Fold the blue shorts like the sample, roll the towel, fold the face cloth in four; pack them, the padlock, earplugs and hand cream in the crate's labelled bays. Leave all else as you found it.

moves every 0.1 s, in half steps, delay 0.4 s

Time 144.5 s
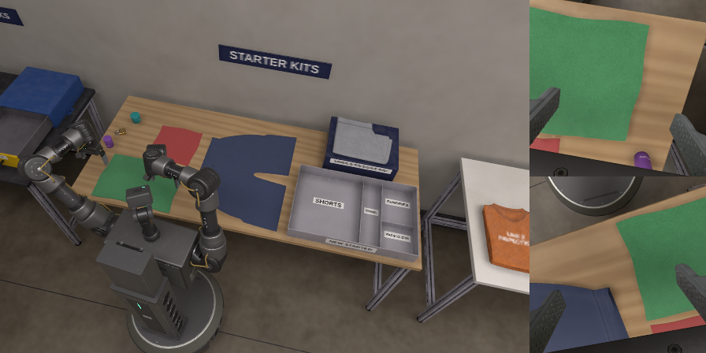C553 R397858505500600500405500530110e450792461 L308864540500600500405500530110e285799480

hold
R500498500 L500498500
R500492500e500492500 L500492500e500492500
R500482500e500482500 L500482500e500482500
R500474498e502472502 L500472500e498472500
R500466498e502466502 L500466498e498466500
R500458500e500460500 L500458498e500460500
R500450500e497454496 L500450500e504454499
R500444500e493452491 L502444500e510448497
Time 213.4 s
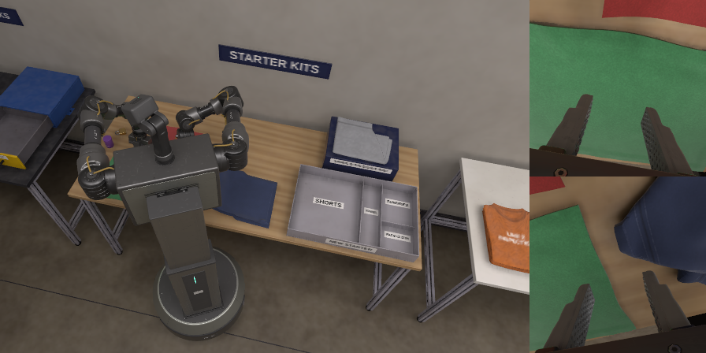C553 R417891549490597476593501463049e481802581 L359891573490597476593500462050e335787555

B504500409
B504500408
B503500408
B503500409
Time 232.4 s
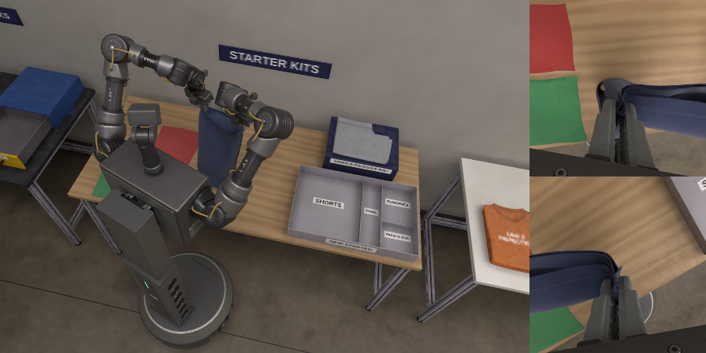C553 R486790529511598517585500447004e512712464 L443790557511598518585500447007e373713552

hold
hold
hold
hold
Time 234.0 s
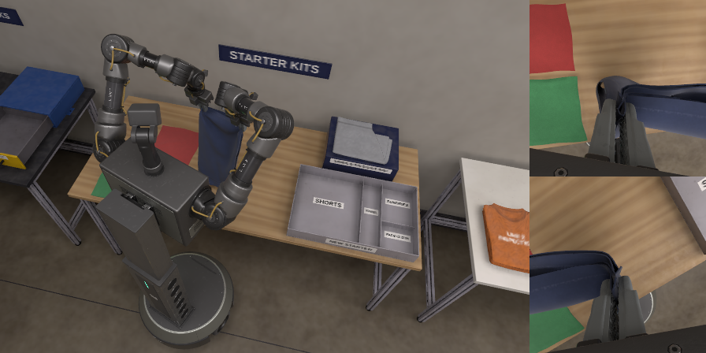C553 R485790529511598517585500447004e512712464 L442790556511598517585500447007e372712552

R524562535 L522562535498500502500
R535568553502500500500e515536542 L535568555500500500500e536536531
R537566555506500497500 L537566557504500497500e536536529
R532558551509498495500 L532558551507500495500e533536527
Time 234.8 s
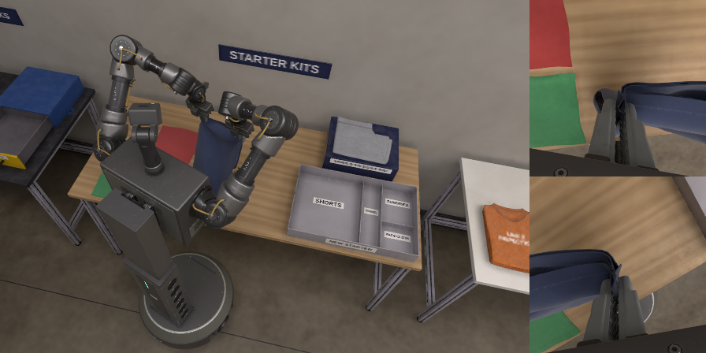C553 R487809531511598516584500446004e517722474 L444809558510598517585500447007e379722561

R530544546509500495500 L530544546509500493500
R528542544509500495500 L528542544509500495500
R527540542509498493500 L527540542509498495500
R529538542509498493500 L527538542509498495500
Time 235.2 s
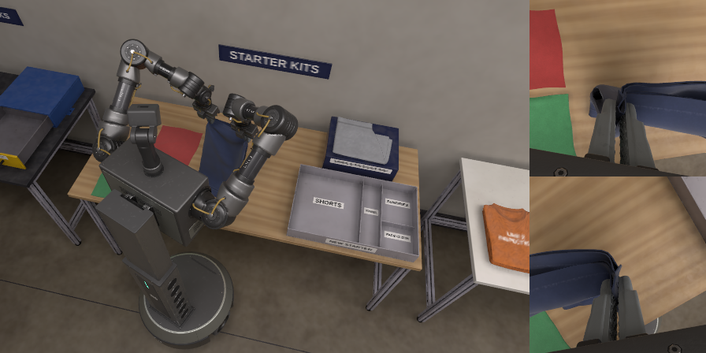C553 R492818539514597521584499447004e518728480 L448818566513597521585500447007e384728564

R529538542509500495500 L528538544509500495500
R528540544509500495500 L528540544509500495500e521530511
R528542544509500495500 L528542544509500493500e519532511
R528542544509500493500 L528540544509500493500e519534511
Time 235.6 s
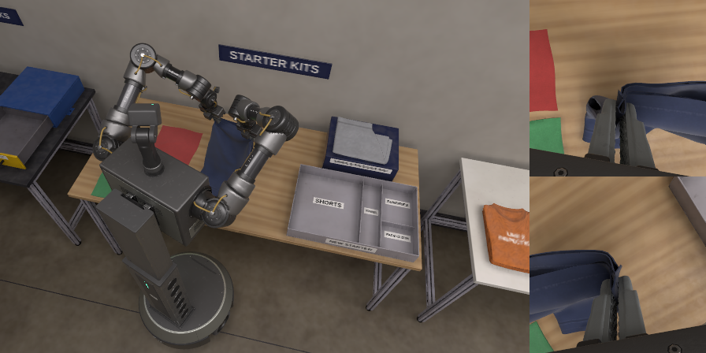C553 R498828549517595527585499447004e520737487 L455828577517595527585500447007e390737569

R528542544511500493500 L528542544509500493500e520542513
R528542546511500493500 L528542546509500493500e521540511
R528544546509498495500 L528546544509500493500e521544511
R528546546509498495500e507554521 L530546546509500495500e516558518
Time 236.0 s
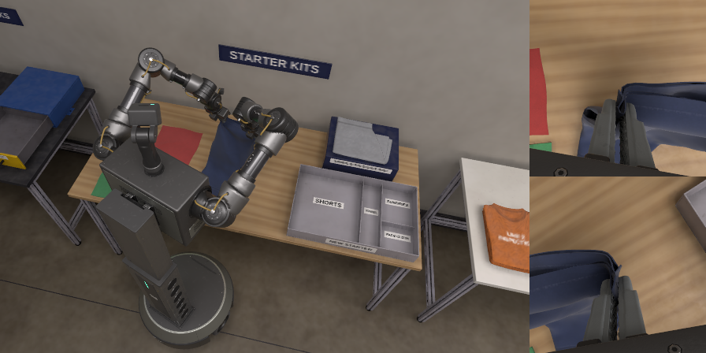C553 R504837559520593532584500446004e520745492 L461837586520592533585500447007e394744571

R530546546509500495500e510560519 L530548546509498495500e514564518
R532546547511500493500 L528548548509498493500
R530548546511500493500 L530548546509500493500
R530548546511500493500 L530546546511500493500
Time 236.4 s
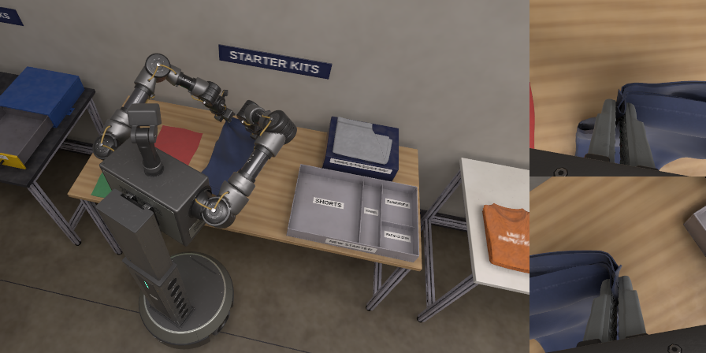C553 R509845567524590537585500447004e520751496 L466845594524590537584500446007e397751573

R530548546509500495500e498560518 L530548546511500493500e520560505
R530546546509500495500e500566514 L530548546509500493500e513568508
R528546544509500495500 L528546544507500495500
R518530529507500495500 L518530529506500497500
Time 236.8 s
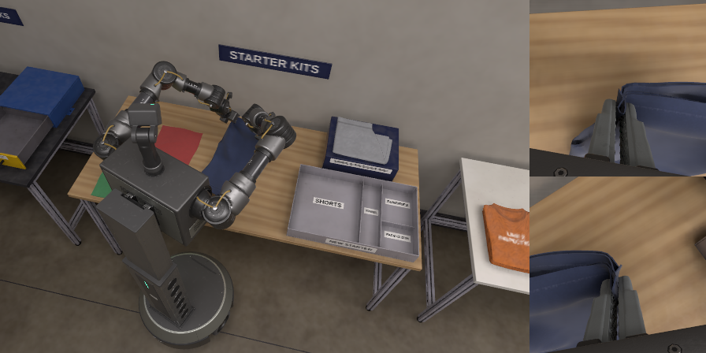C553 R515855577527586543585500447004e521763500 L472855604527587542585500447007e401763576

hold
R498496500
hold
hold
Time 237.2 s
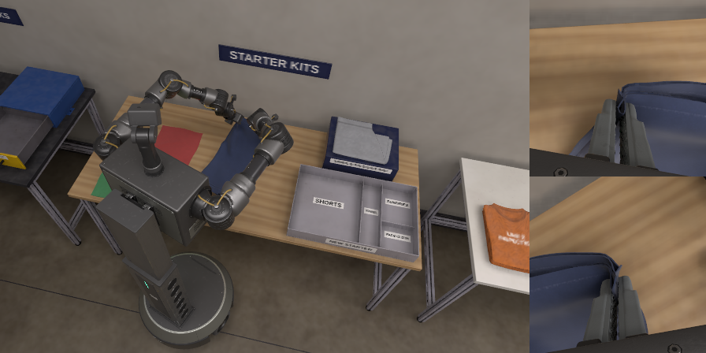C553 R522866587530583547584500446004e520777504 L479866614530583548585500447007e405777576

hold
R502500502
R501500504 L500500502
L500498502
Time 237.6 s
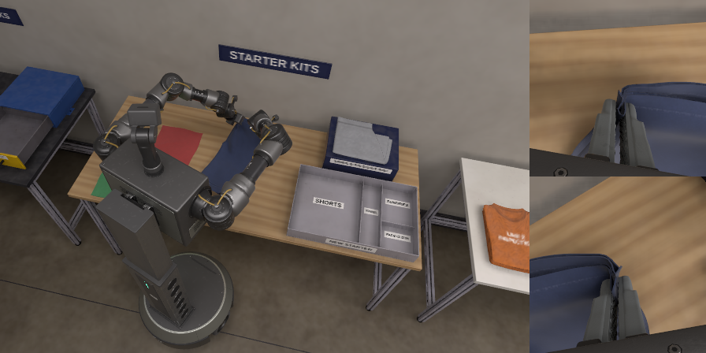C553 R522866587531582548584500446004e519777504 L479866614530582549584501446007e405777576

R500500502
hold
hold
hold
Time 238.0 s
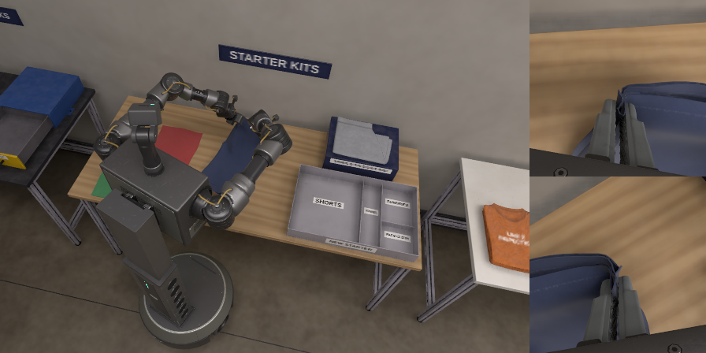C553 R523866588531582548584500446004e519778505 L479866615530582549584501446007e405777576

hold
Le494506503
Le485524510
Le478542515
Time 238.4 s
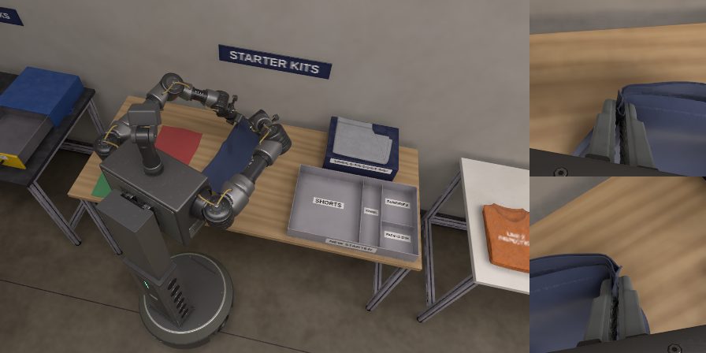C553 R523867588531582548584500446004e519778505 L479866615530582549584501446007e405777576

Le478554517
Le478554513
Le481554510
L500500500500498498500e483552506
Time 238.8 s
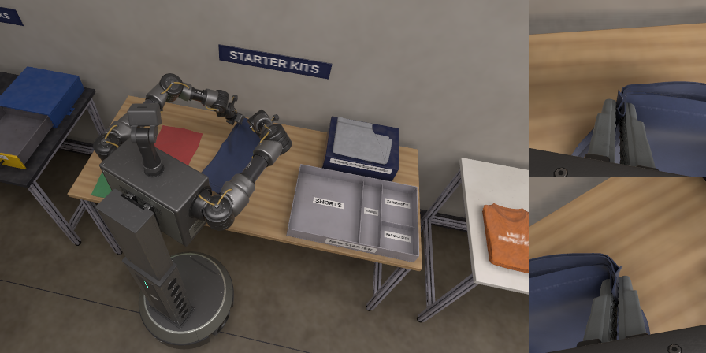C553 R523867588531582548584500446004e519778505 L479866615531582549584500446007e404779577

Le485550504
Le488552500
Le488554498
Le491554495
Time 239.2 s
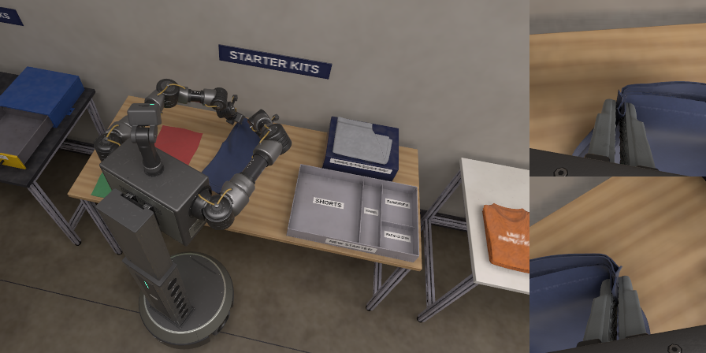C553 R523867588531582548584500446004e519778505 L479866615531582549585500447007e399793580

R500504498 L498504498e493554493
R501522490504498499500 L499522492502500498500e491550493
R500542482506498497500e522534489 L502544486506500497500
R501554476509500495500e528550486 L503554480509498495500
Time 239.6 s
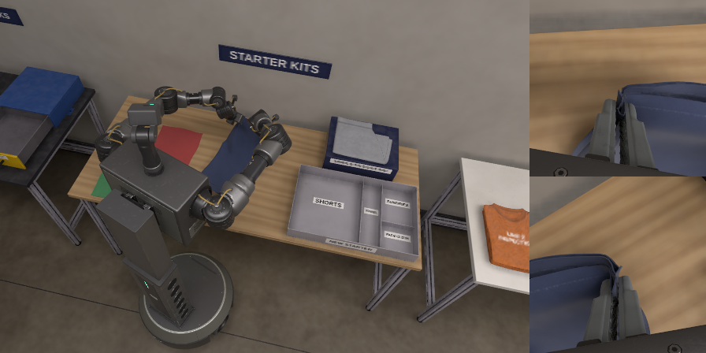C553 R523867588531582548584500446004e519778505 L479866615531582549585500447007e396803580

R499552474509500495500e526548483 L501554474509498493500
R496546469509500495500e522534487 L494546471509500493500
R489538464509498495500 L488540466507500495500
R481530459507498495500 L483530461507500495500
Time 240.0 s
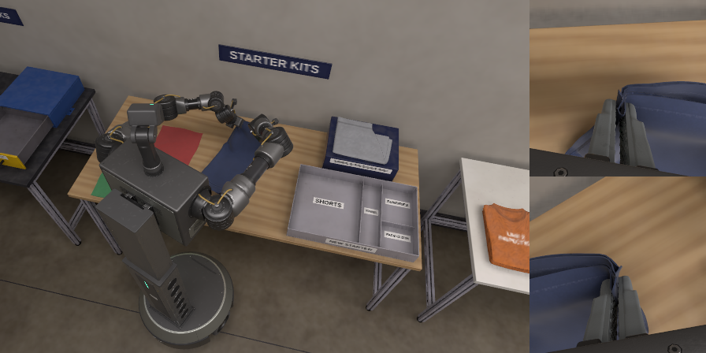C553 R523874586532580551585500447004e522784503 L480874613532580551585500447007e395813578

R480524455507500495500 L480524457507500495500
R476520454504500497500e519528482 L476520452506500497500
R472516450504500497500e519530480 L472516450504500497500
R471514448506500497500e519526482 L471514448504500497500
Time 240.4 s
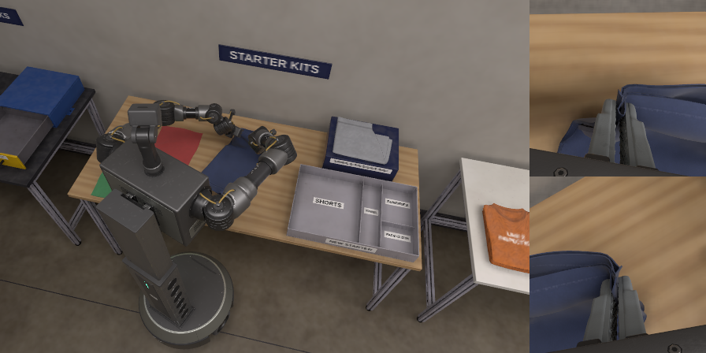C553 R521881580534576556585501447004e525789501 L478881607535576555585500447007e391818578

R469512447507500495500 L469512447506500497500
R467512447505500495500 L467514447506500497500
R468512449504500497500 L468512449506498497500
R470516450504500497500 L468516449504498497500
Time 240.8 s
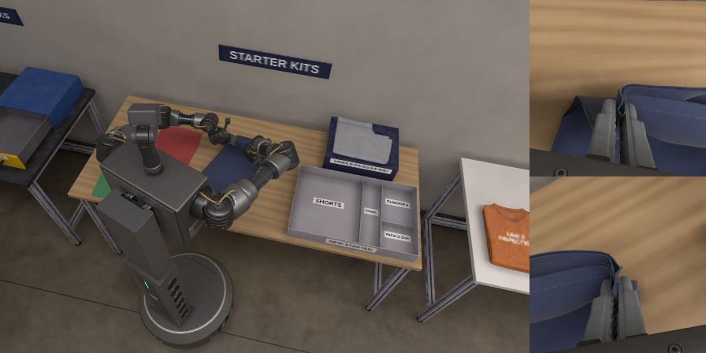C553 R516885570536573559585500447004e529793497 L473885597537573558585499447007e386824578

R472520450504500497500 L472518450504500497500
R470522452504500497500 L472522454504500497500
R472524454504500497500 L472526454504500497500
R473526458504500497500e484546500 L471528458504500497500
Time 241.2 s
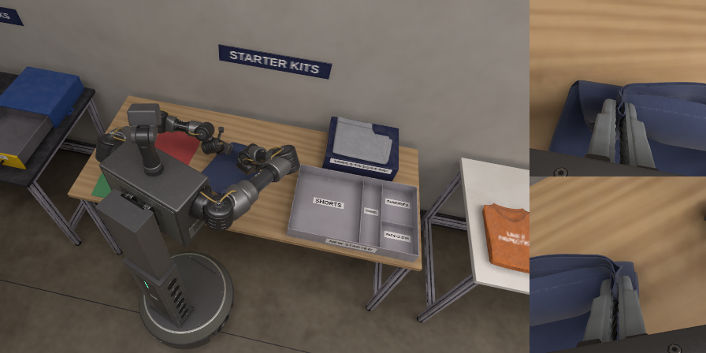C553 R509888558538569562585500447004e530799495 L466888585539569561585499447007e381832575

R473530458504500497500e482554498 L474530456504500499500
R473530458504500497500 L475528458504498499500
R473532458e490586472 L476532456504498499500
R473532458504500499500e496598453 L475532458
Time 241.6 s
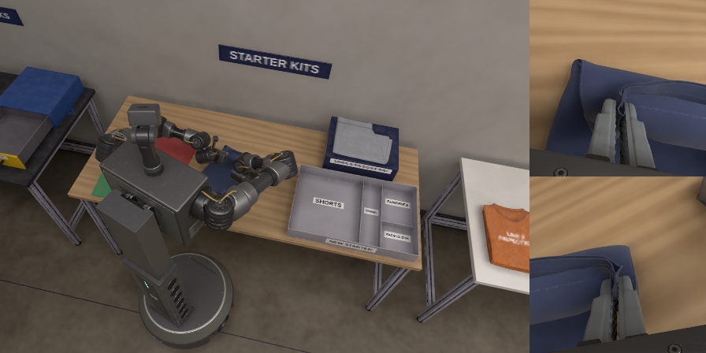C553 R504893549540566564585500447004e529808495 L460893576541566563584499446007e378836574

R475534458504500497500e498602441 L473534458502500498500
R476534456504500497500e496586441 L473534458502500498500
R477532461e494560457 L477530463502500498500
R483520474502500498500e497530477 L485522476502500498500
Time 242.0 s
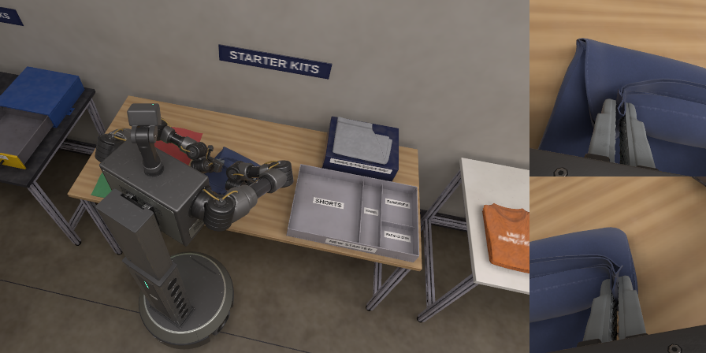C553 R498899540540564566585500447004e527824490 L455899567541564565585500447007e379839572

Re499508494 L493508491
R498500500
hold
hold
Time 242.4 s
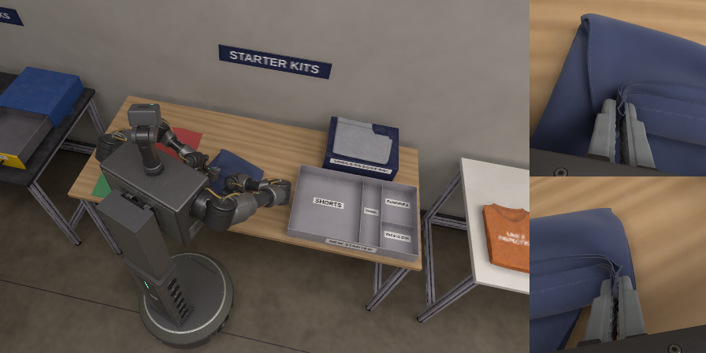C553 R494905533541562567585500447004e526836482 L451905560542562566585499447007e381839571

hold
hold
R500498498 L498500498
hold
hold
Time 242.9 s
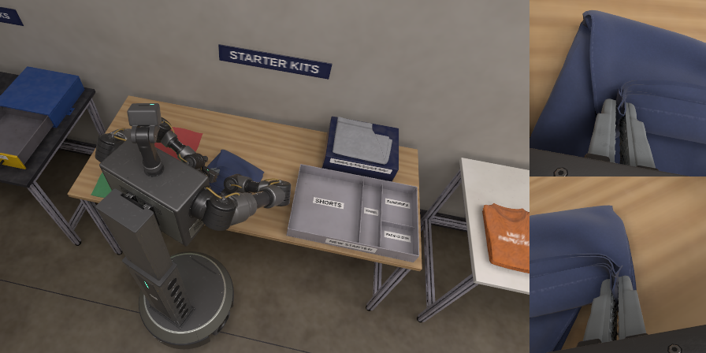C553 R494905533542561567585500447004e526837481 L450905560542562567585499447007e382839570

L500500498
hold
hold
R500500498
